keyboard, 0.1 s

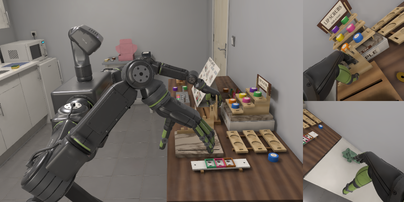R 62 337 564, 0 100 1, 100 0 -7, 96, tips 15 -12 123, 21 106 124, 4 106 125, -13 107 122, -28 104 102. L 334 583 1391, 10 99 -1, -99 10 7, 20, tips 15 -28 124, 24 -62 126, 6 -65 125, -10 -40 66, -22 -39 60. Base. Camera 671, -3 35 94, 100 7 0

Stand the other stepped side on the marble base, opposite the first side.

L> f1 x8 thumb 0 -1 0 index 0 2 0 middle 0 2 0
